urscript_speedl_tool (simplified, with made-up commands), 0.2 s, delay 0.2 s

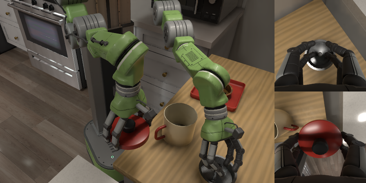R -22 518 453, -1 100 0, -72 0 -70, 106, tips 18 -61 147, 18 61 147, -18 62 147, -18 -62 147. L 246 592 383, 19 85 -50, -93 0 -36, 27, tips 18 21 146, 18 -21 147, -18 -21 146, -18 21 146. Base. Camera 662, 0 64 77, 100 0 0

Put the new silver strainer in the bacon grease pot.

right: speedl(in_tool([0.000, 0.000, 0.000, 0.00, 0.00, 0.00]), a=5)
right: rq_move(70)
right: set_thumb([0.000, 0.000, 0.000])
right: set_index([0.000, 0.000, 0.000])
right: set_middle([0.000, 0.000, 0.000])
right: set_ring([0.000, 0.000, 0.000])
left: speedl(in_tool([-0.016, 0.000, 0.026, 0.00, 0.00, 0.00]), a=5)
left: rq_move(201)
left: set_thumb([0.000, 0.000, 0.000])
left: set_index([0.000, 0.000, 0.000])
left: set_middle([0.000, 0.000, 0.000])
left: set_ring([0.000, 0.000, 0.000])
set_base([0.000, 0.000, 0.00])
